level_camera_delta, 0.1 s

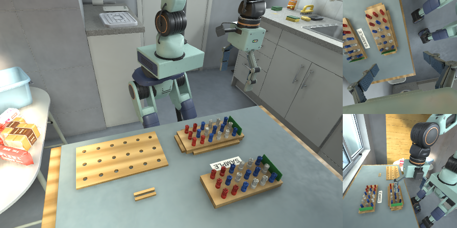R 233 354 644, 1 100 0, -34 0 94, 138. Base. Camera 563, 2 63 78, 100 -4 0

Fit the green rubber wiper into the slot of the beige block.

done
